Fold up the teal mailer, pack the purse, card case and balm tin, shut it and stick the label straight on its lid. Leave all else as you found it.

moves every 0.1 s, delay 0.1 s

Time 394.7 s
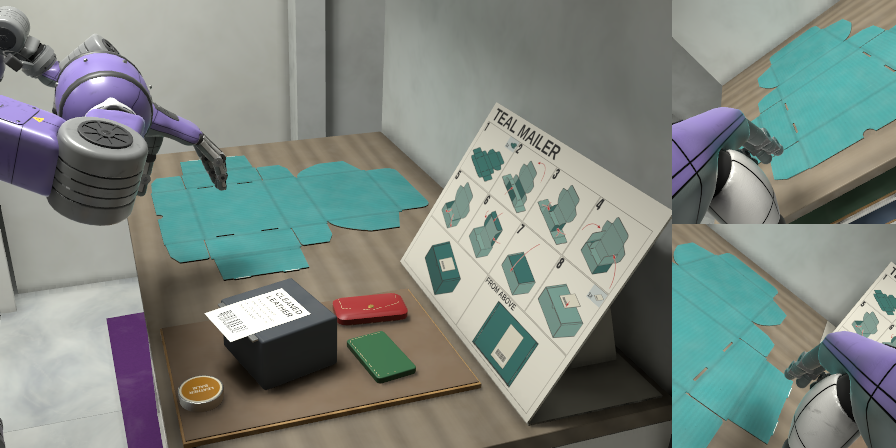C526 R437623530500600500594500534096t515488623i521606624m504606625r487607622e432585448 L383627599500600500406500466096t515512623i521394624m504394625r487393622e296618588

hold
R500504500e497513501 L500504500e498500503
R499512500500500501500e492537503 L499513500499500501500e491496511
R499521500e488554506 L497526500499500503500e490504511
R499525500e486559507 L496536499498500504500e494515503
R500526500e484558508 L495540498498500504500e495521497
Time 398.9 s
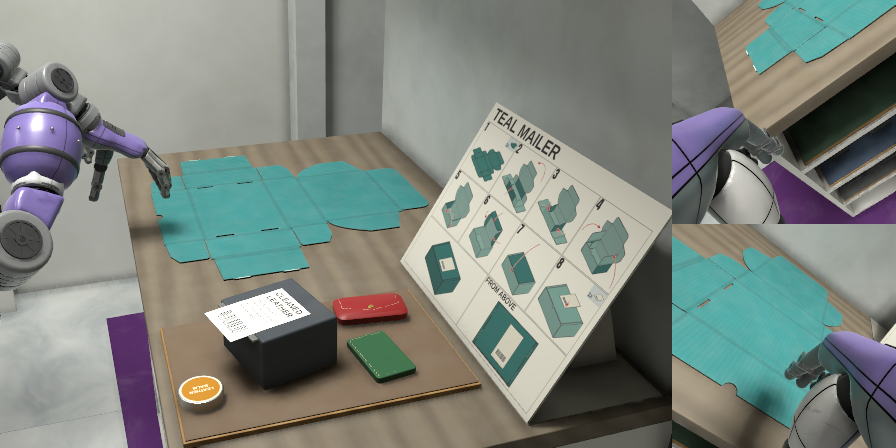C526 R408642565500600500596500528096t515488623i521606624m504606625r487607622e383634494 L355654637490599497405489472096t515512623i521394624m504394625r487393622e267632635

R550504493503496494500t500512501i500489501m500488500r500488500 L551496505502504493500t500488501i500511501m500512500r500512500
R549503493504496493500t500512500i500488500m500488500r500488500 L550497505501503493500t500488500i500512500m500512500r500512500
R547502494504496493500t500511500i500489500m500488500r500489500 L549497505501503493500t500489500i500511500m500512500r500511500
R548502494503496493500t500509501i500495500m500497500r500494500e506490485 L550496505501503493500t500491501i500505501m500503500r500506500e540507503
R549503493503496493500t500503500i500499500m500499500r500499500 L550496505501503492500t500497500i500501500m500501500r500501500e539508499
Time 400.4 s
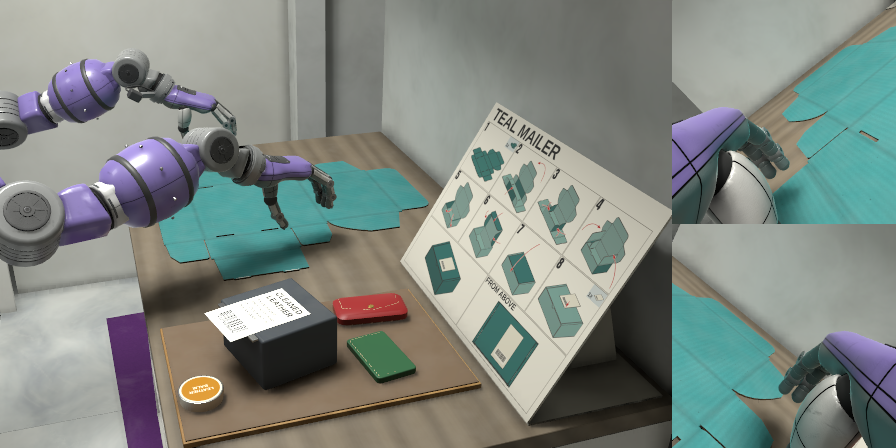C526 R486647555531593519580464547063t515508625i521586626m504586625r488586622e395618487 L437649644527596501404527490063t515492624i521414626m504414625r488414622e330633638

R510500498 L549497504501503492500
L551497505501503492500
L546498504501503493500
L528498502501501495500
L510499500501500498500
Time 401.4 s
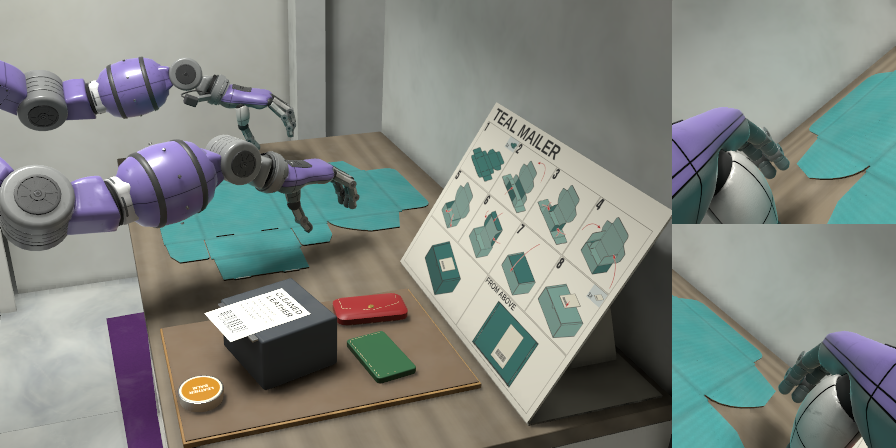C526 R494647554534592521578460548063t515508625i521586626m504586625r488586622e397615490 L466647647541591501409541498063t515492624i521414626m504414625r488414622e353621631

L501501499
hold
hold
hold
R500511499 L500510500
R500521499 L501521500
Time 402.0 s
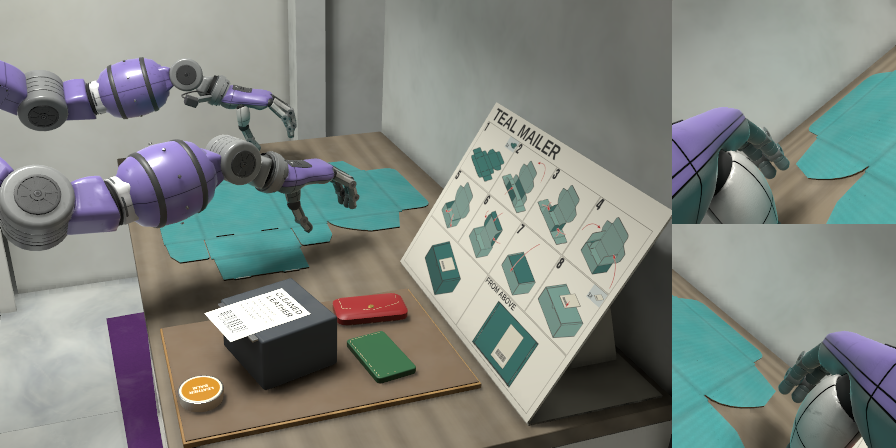C526 R494647554534592521578460548063t515508625i521586626m504586625r488586622e397615490 L467647646540591501409541498063t515492624i521414626m504414625r488414622e353621630

R499522500 L500522499
R498515500 L499514498
R495507501 L497508496
R493503502e497503495 L495503494
R495503501e498502495 L496503496
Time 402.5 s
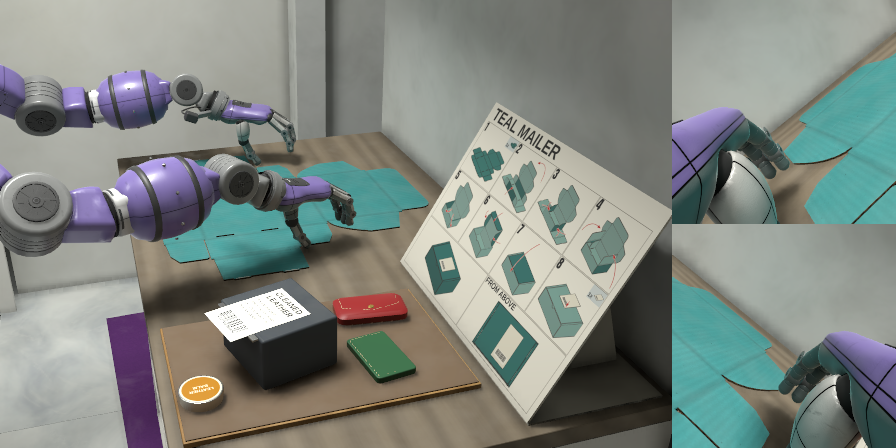C526 R492655554535591521578459548061t514510625i521586626m504586625r488586622e395618491 L466655645541591501409541498061t514490624i521414626m504414625r488414622e353623629

Rt501497500e499501498 Lt502503500
Lt502504500
Rt501495500
Rt501494500 Lt502505500 B499500500
B492499501
Rt502493499 Lt503506501 B482498501
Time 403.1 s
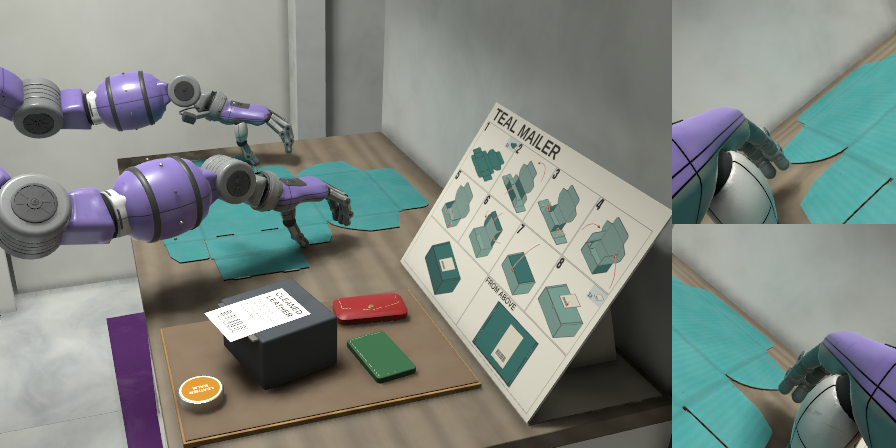C526 R491655554535591521578460548060t514511625i521586626m504586625r488586622e395618490 L465655644541591501409541498060t514489624i521414626m504414625r488414622e351624629

Rt502492499 B478498501
Rt502490500 Lt502509500 B485498501
Rt501493500
hold
Rt500497500 Lt500504500
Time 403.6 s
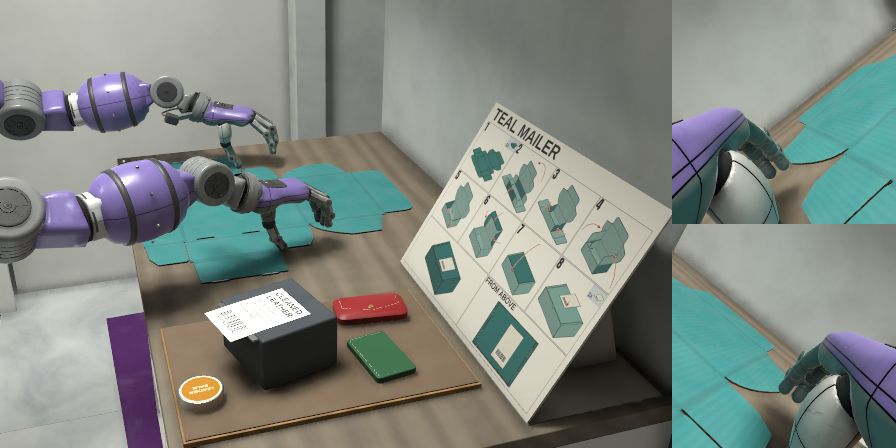C526 R483654552535591521578459548066t516505624i521586626m504586625r488586622e388619487 L457655642541591501409541497064t516494624i521414626m504414625r488414622e344624626

Rt499500500 Lt499501500
Rt499501500 Lt499500500
Rt499502500 Lt498500500
Rt498503501 Lt498499500
Lt498498500
Rt498504501 Lt497497500
R501501500500500500500t498504500 L501501500500500500500
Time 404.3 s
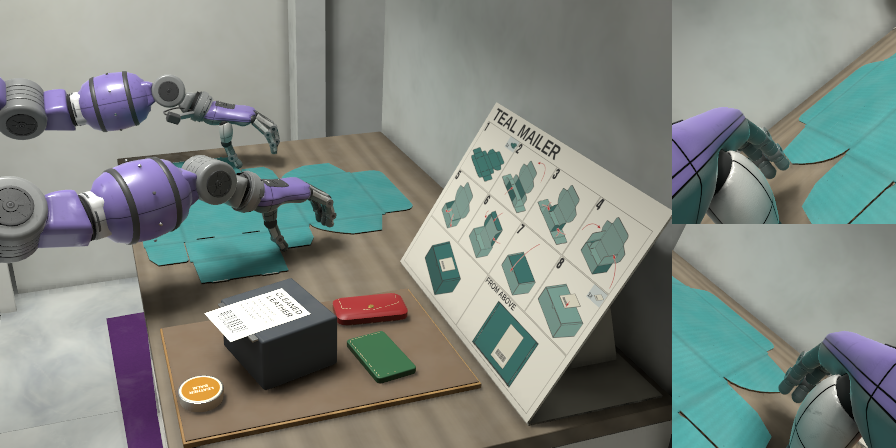C526 R484654552534592521578460548066t516505625i521586626m504586625r488586622e388618487 L458655642540592501408540497066t517495624i521414626m504414625r488414622e344624626

R497502498500498500500 L498502497500502500500t497497500
R491503495501496499500t499502500 L493503493500505499500
R483503491501493499500 L486503488500509499500
R476502488500490499500t500497500 L480503485500513500500t501502501
R472502487500487500500 L477503483500515500500t502503501
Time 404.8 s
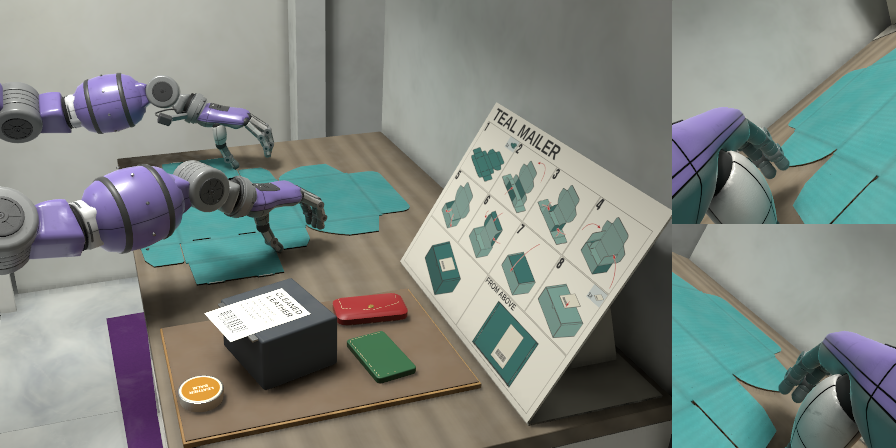C526 R480655550533591523575459553059t514512625i521586626m504586625r488586622e387620482 L455655639541591498409541504060t513489624i521414626m504414625r488414622e341626628

R471502487500486501500t501495500 L476502482500516500500t503505500
R471502487500486501500t501494500 L475502481499517500500t503507500
R469502486500485501500t501494499 L474503481499517500500t503507500
R469502486500485500500t501493499 L474503482499517501500t503507500
R470502487501486500500t501493500 L475503482500516501500
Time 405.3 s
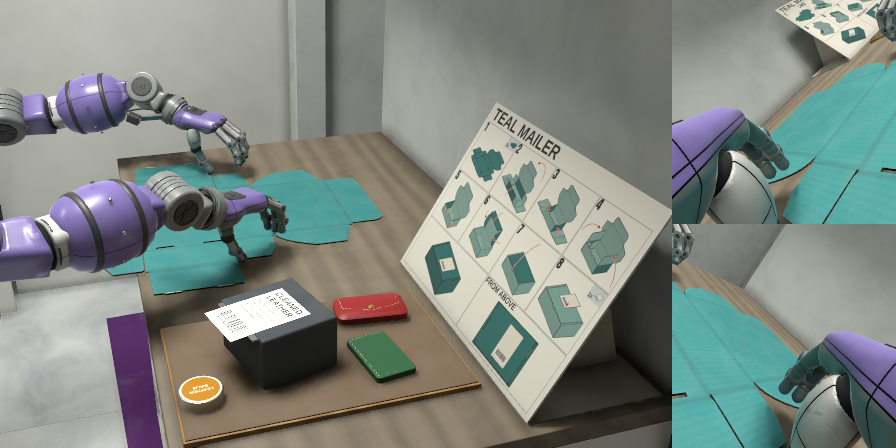C526 R462655543526591531557460571061t514510624i521586626m504586625r488586622e381618464 L440655628538591486415541533059t514489624i521414626m504414625r488414622e331630633

R474502489501488501500t501493500 L478503484500514500500t504508500
R479502491500490501500 L482503487499512500500
R484503493500492501500t502494500 L486503490499509501500t504508500
R486503494500493501500t502494500 L487504492499508501500
R489503495500495501500t502493500 L490504494499506501500
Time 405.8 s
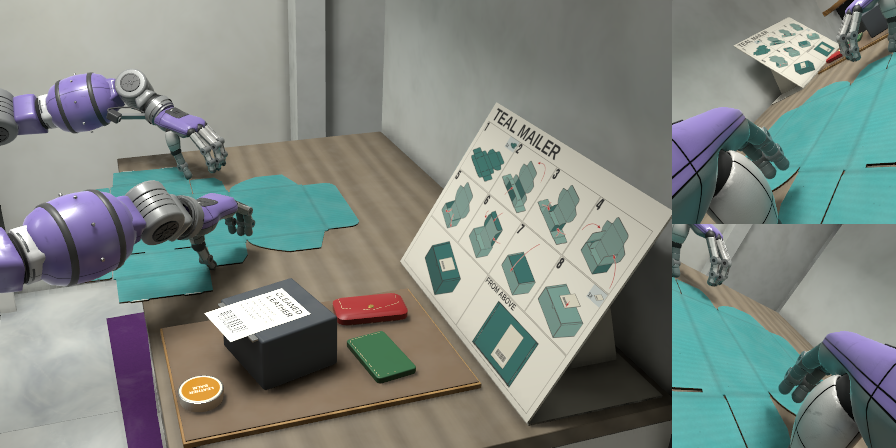C526 R450655538519591536543459581062t514509624i521586626m504586625r488586622e376618455 L430655621534591478424541551062t515491625i521414626m504414625r488414622e325631636

hold
Lt503508499
L499504499
Lt502509499i500499499m500499500r500499500
R503501499500498500500 L497497493501500502500t502515499i500493500m500493500r500493500
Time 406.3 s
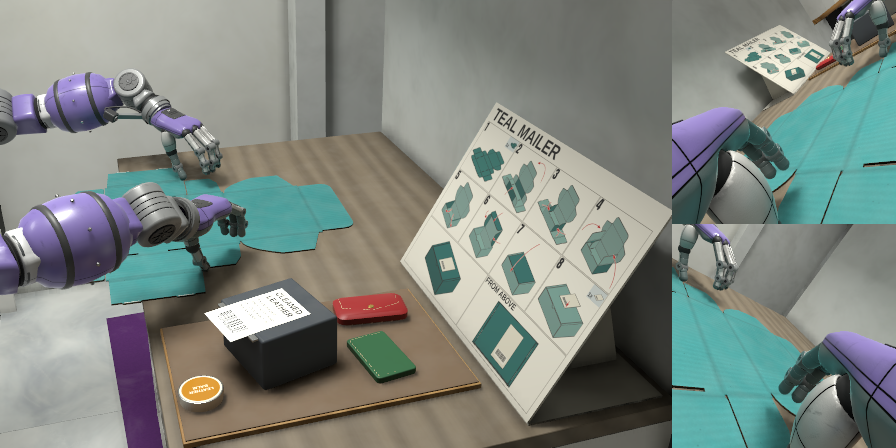C526 R449655538518591537541459582062t515508624i521586626m504586625r488586622e375618453 L428655620533591476426541554063t516493624i521414626m504414625r488414622e325631636

R510497497500497500500 L492487483503500504500t502517499i500492500m500492500r500492500
R514495496503496499500t499493500 L487486472504499506500t501513499i500494500
R513496498507494497500t498498500 L481495463506499509500t498499500m500497500
R510498500510493496500t499504500 L477503459506499510500t498493501
R509498500512493495500t499506500 L476505458506499510500t498492501
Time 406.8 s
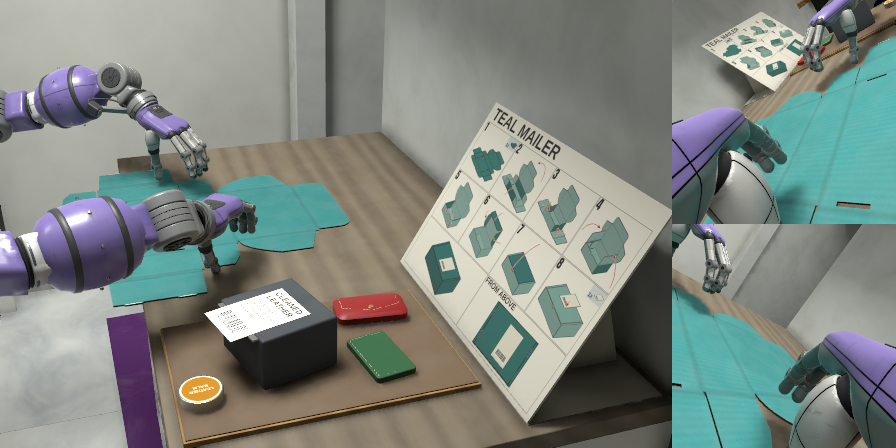C526 R454653537517588544533453582069t516502624i521586626m504586625r488586622e377619458 L420651607522596484422527556085t517507623i521406625m504406625r488406622e322631638

R506499500510495496500 L477505458507499510500
L477505458507499511500
L478506460506499510500
L480508463506500509500
L486511474504500506500
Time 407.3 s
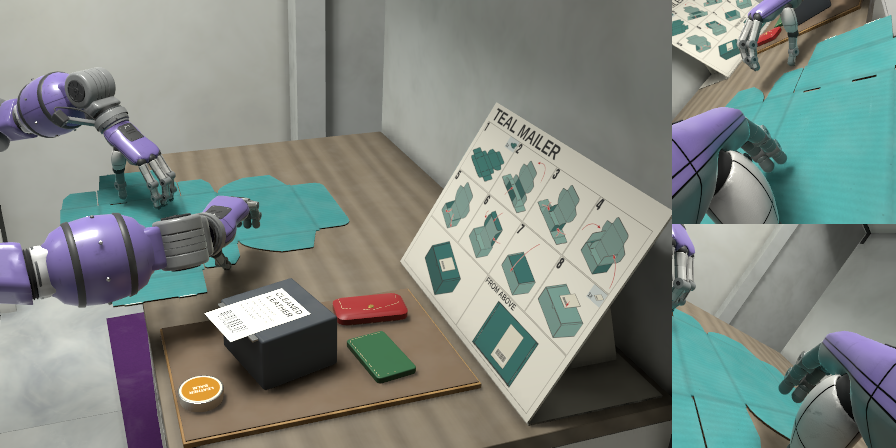C526 R456652537518582555526443578064t515507624i521586626m504586625r488586622e377623463 L406655585504600497417505556080t515501624i521406625m504406625r488406622e324634633

L494514489501500503500
L498513498501500497500
L498507500503500490500
L496506500505500487500
L496507500505500485500
